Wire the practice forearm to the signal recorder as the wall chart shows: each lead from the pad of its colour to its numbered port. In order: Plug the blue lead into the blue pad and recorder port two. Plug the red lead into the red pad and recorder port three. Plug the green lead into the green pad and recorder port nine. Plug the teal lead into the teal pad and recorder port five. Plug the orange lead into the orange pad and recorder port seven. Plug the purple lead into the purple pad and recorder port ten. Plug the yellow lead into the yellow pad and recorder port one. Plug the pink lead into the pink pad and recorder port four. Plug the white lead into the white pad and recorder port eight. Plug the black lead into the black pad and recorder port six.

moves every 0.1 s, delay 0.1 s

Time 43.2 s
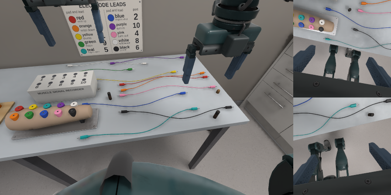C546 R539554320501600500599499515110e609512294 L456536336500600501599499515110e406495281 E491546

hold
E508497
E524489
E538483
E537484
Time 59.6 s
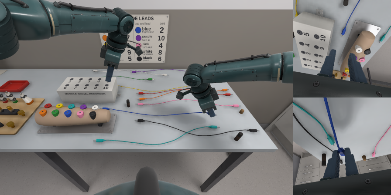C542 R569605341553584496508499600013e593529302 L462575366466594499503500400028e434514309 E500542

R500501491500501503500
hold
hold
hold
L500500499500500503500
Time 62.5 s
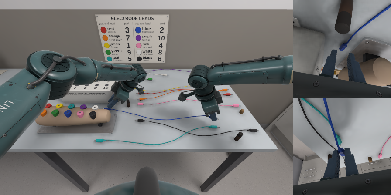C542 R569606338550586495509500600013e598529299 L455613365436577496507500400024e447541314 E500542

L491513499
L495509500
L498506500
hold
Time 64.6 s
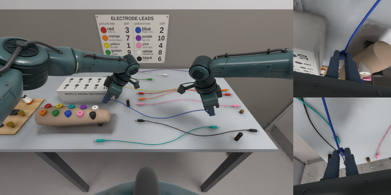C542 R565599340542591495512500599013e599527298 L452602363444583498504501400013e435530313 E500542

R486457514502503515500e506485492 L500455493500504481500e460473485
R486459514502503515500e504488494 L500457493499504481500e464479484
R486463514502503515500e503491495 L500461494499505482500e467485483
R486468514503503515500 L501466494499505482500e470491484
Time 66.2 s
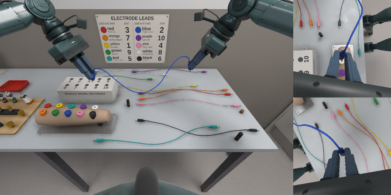C542 R540562365456589514530500595013e605526294 L453563351549586487474500403013e391526293 E500542

R487492513505503514500 L500492493494504483500
R488493512504503512500 L501492494494504484500
R491495510503503509500e501505500 L501494495496504488500
R493496506503502506500e501502500 L500497497498502492500
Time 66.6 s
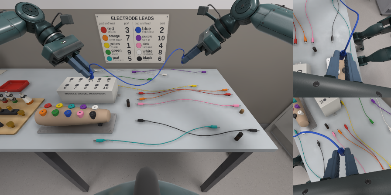C542 R534558371440577522534500594013e605530294 L453559348568569476467500405013e388532292 E500542

R497498502502501503500e501501500 L500499498499501496500
hold
hold
hold
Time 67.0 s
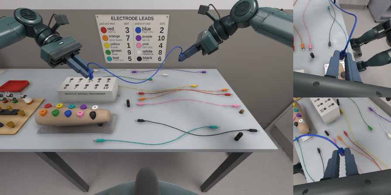C542 R532558372436573525536500593013e606531294 L453559347572564473465500406013e388534292 E500542

R500500500
hold
B500500501
B504500508
B510500520
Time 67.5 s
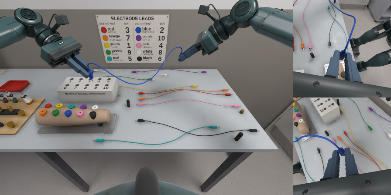C542 R532558372436573525536500593013e606531294 L453559347572564473465500406013e388533292 E500542

B516500535
B522500548
B527500559
B531500565
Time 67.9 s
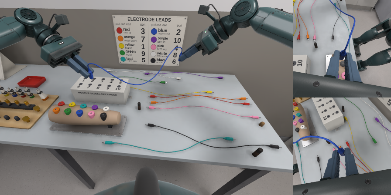C542 R532558372436573525536500593013e607531290 L453558347572564473465500406013e389533293 E500542

B533500571
B533501572
B532501570
B530501566
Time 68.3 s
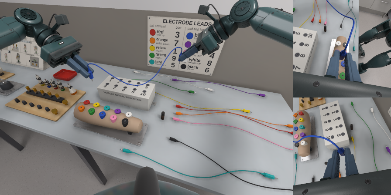C542 R532558372436573525536500593013e607531289 L453559347572564473465500406013e390533293 E500542

B527500558
B521500546
R501499499500500501500 B516500535
B509500521
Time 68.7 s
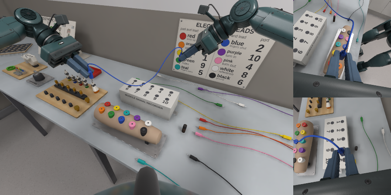C542 R532558372436573524536500593013e606531292 L453559347572564473465500406013e389533292 E500542

hold
hold
hold
hold
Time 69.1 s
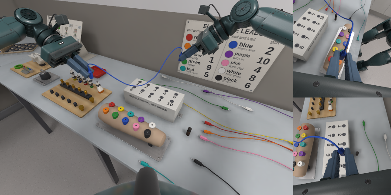C542 R533557372436573525536500593013e606531294 L453558347572564473465500406013e388534292 E500542

hold
hold
hold
hold
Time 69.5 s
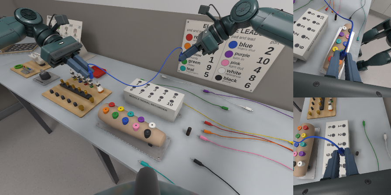C542 R533558372436573524536500593013e606531294 L453559347572564473465500406013e388533292 E500542

R494504503 L506504497
R487510507 L513509492
R478518514 L523515487
R470524519 L532521483
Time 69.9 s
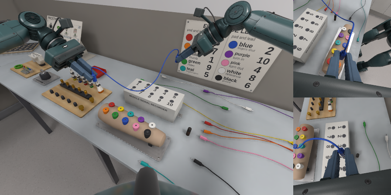C542 R529561374436573524536501593013e604532296 L457561345572564473465500406013e387534292 E500542

R464528521 L538525479500501500500e501507502
R462531522 L540526478e502505502
R465531521 L537526479
R470531518 L531527482
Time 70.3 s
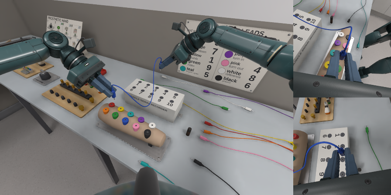C542 R513573384436573524535501594013e590537305 L474572336572564473464500407013e388537292 E500542

R479529513e474511510 L521528488
R489528507500501499500 L512526493500500501500
R496520503 L505519497
R499513500 L502512499
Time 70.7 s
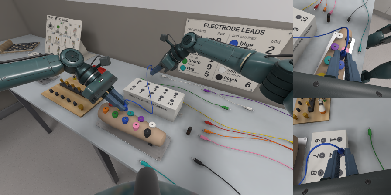C542 R505584388437573524536500593013e578542309 L482583331571564472464500407013e389542294 E500542

L500506500
hold
R500500500
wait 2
R498502498
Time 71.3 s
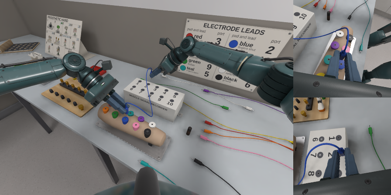C542 R505587389437573525536500593013e578544309 L482585331571565473464500407013e390543294 E500542

R495504496 L499501500
R494506496 L498502499
R494506496 L496504499
R494505496 L495504498
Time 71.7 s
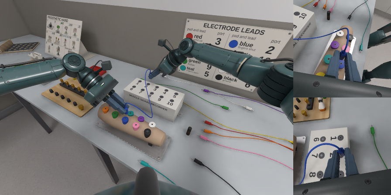C542 R503588387437573525536500593013e578544309 L482585331571565473464500407013e389543294 E500542

R495505496 L496504498
R497505497 L498505499e499498499
R499506499 L499506500
R500506500 L500506500
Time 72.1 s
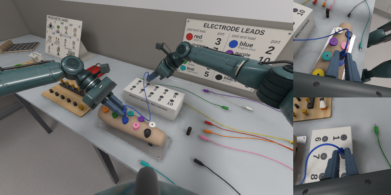C542 R501591386437573525536500593013e578545309 L480588330571564472464500407013e388544293 E500542

R500506500 L500506500
R500505500 L500505500
R500505500 L500505500
R500504500 L500504500500500500500
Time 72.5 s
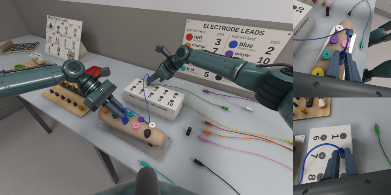C542 R501594386437573525536500593013e578547309 L480590330571564472464500407013e389545293 E500542

hold
R500503500
hold
R500504500 L500503500
R500509500 L500507500
R500514500 L500511500
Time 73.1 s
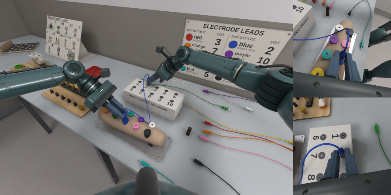C542 R501594386436573525536500593013e578548309 L480591330572564473464500407013e389545293 E500542

R500517500 L500512500
R500520500 L500515500
R500520500 L500515500
L500510500
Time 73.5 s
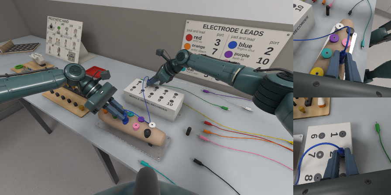C542 R501597387435572526536500593013e578550309 L480594331572564473464501407013e389547293 E500542

R500511500 L500507500
R500506500 L500504501
R500503500 L500502501
R500500500 L500500501
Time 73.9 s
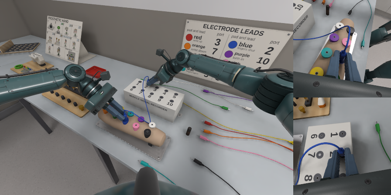C542 R501597386435572525536500593013e578550309 L480593330572563472464501407013e389547293 E500542

R500499500 L500499500
hold
hold
hold
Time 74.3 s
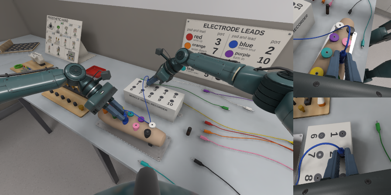C542 R501596386436573525536500593013e577549309 L480593330571564472464500407013e389547293 E500542

R500499500500500500510 L500499501500500500510
R500499500500500500507 L500499501500500500507
hold
R501501499 L500501499
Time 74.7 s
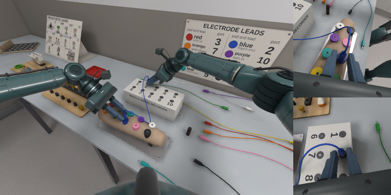C542 R501596386436573525536500593020e577549309 L480593330572564473464500407019e389547293 E500542

hold
R500501500 L500501500
L499501500
R501499500 L498499500
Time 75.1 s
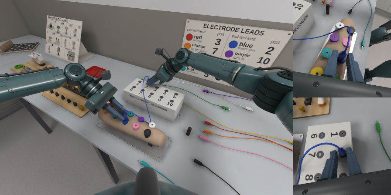C542 R501596386437573525536500593020e578549309 L480593330571564472464500407020e389547293 E500542

R503495499 L497496501
R505487498 L495489503
R507479497 L492482503e497490498
R508471497500499499500 L492476503501500501500e496486497
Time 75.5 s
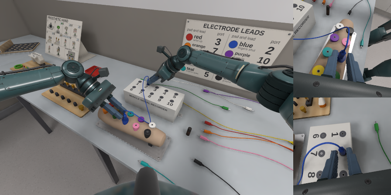C542 R503593385437573524536500593020e579548308 L478590331571564472464500407020e388546292 E500542

R509467497499498498508 L494474503501499503508e497485498
R511472496498497494500 L495478503502498507500e499484500
R515480495497496490500e498488500 L496485502503498510500e501482501
R518489494496495487500e493479501 L496491502505497514500
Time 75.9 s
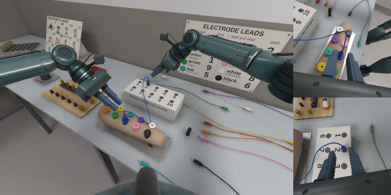C542 R508581383441578521533500594028e582541308 L476580332567570476466500406020e387540291 E500542

R521497493494494485500 L496497502506496517500
R523497493495493484500 L495498503506496518500
R523500492496493484500 L495498503505496518500
R523499492496494483500 L495498503505495518500
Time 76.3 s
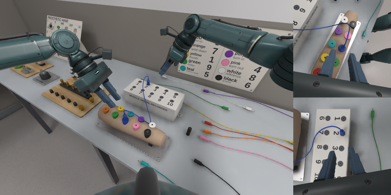C542 R517578380459590511524500597028e578532309 L474578333549586486472500404028e389531293 E500542

R523498492496494483500 L495499503505495518500e514477507
R523499492497493483500 L495499503504496518500
R523499492497493483500 L495498503504496518500
R523499492498494483500 L495498503503496518500
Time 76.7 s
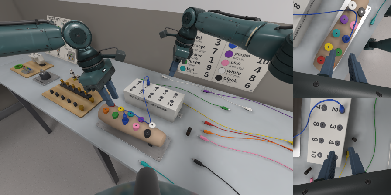C542 R528577377483598503515500599028e575527309 L472577334524597495479500402028e395522296 E500542

R522498492498493483500 L495498502503496518500
R523499492498493483500 L496498502503495518500
R523498493499494483500e498490498 L496497503503495518500
R523499493500494483500e500488497 L495498503503496518500
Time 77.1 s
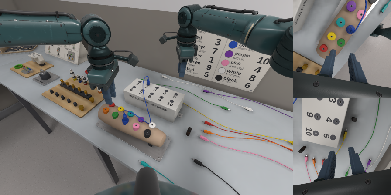C542 R538577373508600500505500600028e573524309 L470576335497600500486500401028e404515300 E500542

R523498492500493483500 L495498503502496519500
R523498492500493483500 L495498503502496519500e531488508
R523498493501493483500 L496498502501496518500e532489507
R523499492501494483500 L496498502501496518500e531492506
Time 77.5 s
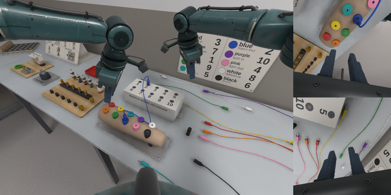C542 R548576370534594502495500600028e573519308 L468576337469595503492500400028e417509303 E500542

R523498492502494483500 L495498503501496518500
R523499493502493483500 L496498503501496518500
R522498493502493484500 L496498503500496518500
R521498493503494484500 L496498503500496518500
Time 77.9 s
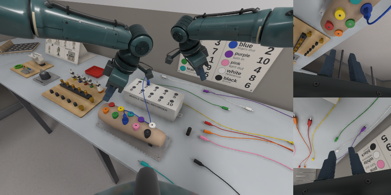C542 R559575367556582509485500599028e576516306 L466575338445583501499500400028e430507306 E500542

R519498493503495486500 L496498502500496516500
R514499495502496489500 L497498501500497512500
R509500497501497493500 L498499501500498507500
R504500498e499496499 L499500501500499504500
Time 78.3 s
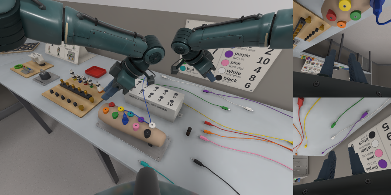C542 R566574364570570516477500597028e579514304 L464574338428570497505500400028e441509308 E500542

R502500499500500499500
hold
hold
B500500497
B501499489
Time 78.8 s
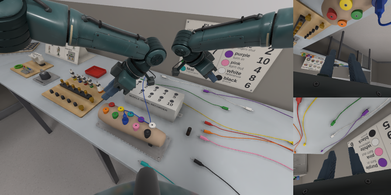C542 R567574364571568517477500597028e579512304 L464574339427568497505500400028e443510308 E500542

B502497478
B504496467
B505494457
B506493447
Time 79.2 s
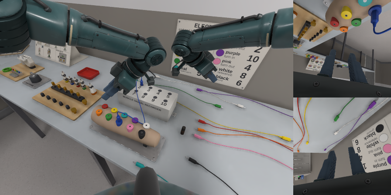C542 R567574364571568517477500597028e579512304 L464574339427568497505500400028e443510308 E500542

B506492439
R500500500 B507492433
B508491428
B508490425
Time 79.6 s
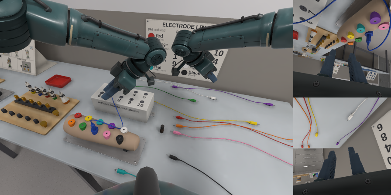C542 R567574364571568517477500597028e579512304 L464574339427568497505500400028e443510308 E500542

B508490424
B508490424
B507491426
B507491430
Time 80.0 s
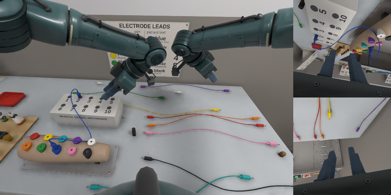C542 R567574364571568517477500597028e579512304 L464574339427568497505500400028e443510308 E500542

B507492436
B506493442
B505494450
B504495460
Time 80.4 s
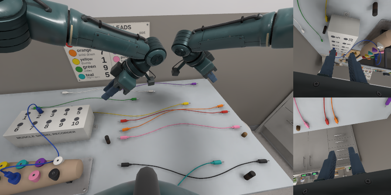C542 R567574364571568517477500597028e578512304 L464574339427568496505500400028e443510308 E500542

B504496471
B502498482
B501499492
hold
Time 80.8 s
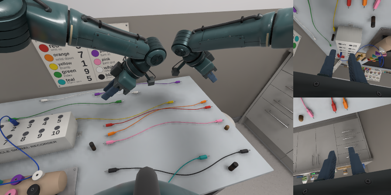C542 R567574364571568517477500597028e578512304 L464574339427568497505500400028e443510308 E500542

hold
hold
hold
R500508500 L500508500e504500500
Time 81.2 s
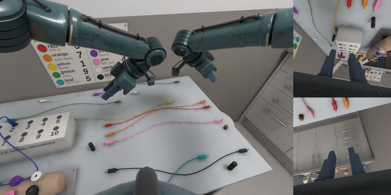C542 R567574364571568517477500597028e579512304 L464574339427568497505500400028e443510308 E500542

R499518500 L500518500e508500500
R499531500 L499531500e508509503
R499541500 L499542499e506520507
R499549500 L499549499e505530510
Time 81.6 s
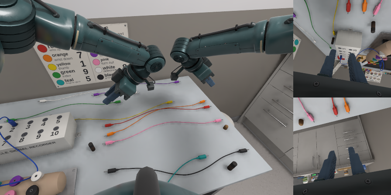C542 R567582364571568517477500597028e578516306 L464582339427568497505500400028e446511308 E500542

R499550500e495532509 L500550500e504535510
R499547499e498536507 L500546499e504533508
R499538500500500500500 L500538500500500499500e504524504
R500525500 L500526500
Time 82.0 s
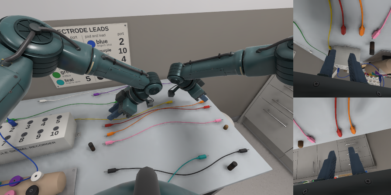C542 R566603364571568517477500597028e576530309 L464603338426568496505500400028e448525312 E500542

R500515500 L500515500
R500506500 L500506499
L500502499
hold
